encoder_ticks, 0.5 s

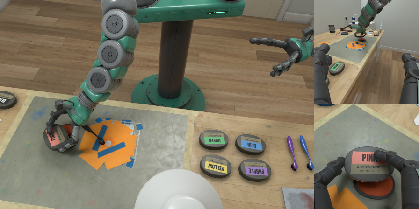R joints -9 17 22 20 79 -17 21, 722 -567 54, 24 -70 -67, -92 -39 8, 69, tips 0 -47 145, 12 21 143, -12 57 146. L joints -3 17 27 20 38 31 -45, 626 104 214, 3 -100 -7, -100 -3 -1, 126, tips 0 75 145, 12 -74 147, -12 -74 147. Camera 1202 -380 747, -62 15 -77, 19 98 5
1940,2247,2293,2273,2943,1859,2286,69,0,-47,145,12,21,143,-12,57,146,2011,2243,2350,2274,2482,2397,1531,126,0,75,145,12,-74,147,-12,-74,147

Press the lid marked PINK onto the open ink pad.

1881,2253,2305,2266,3008,1832,2330,54,0,-18,140,12,20,143,-12,15,142,2011,2243,2350,2274,2482,2397,1531,126,0,75,145,12,-74,147,-12,-74,147
